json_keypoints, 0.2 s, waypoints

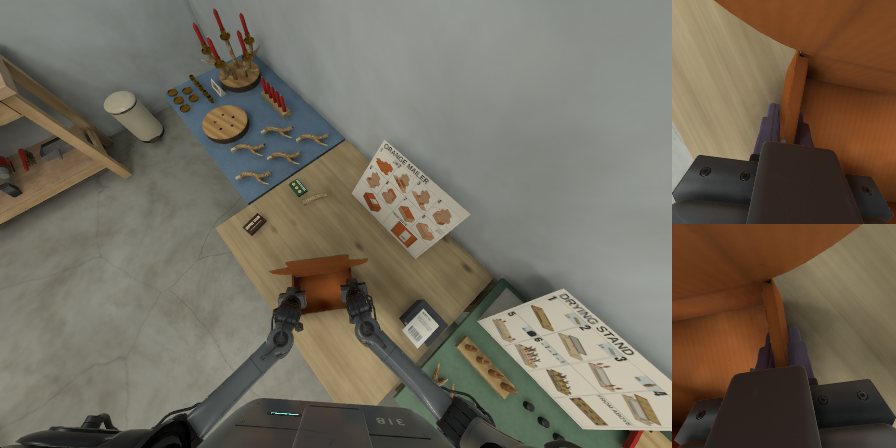R 328 -51 29, 46 8 -88, 18 -98 0, 13. L 286 169 24, 44 9 -89, 18 -98 0, 14. Base. Camera 216 3 966, 36 2 -93, 6 -100 0
{"right": {"points": [273.2, -61.5, 135.1, 325.4, -35.2, 29.0, 331.3, -67.7, 29.0]}, "left": {"points": [232.8, 159.0, 131.6, 288.9, 152.7, 24.4, 282.7, 185.8, 24.5]}, "base": [0.0, 0.0, 0.000]}

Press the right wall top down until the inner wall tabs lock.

{"right": {"points": [272.4, -61.3, 116.2, 324.7, -37.1, 9.9, 330.0, -65.9, 10.0]}, "left": {"points": [229.7, 159.0, 125.6, 287.7, 154.4, 19.6, 282.1, 184.6, 19.6]}}
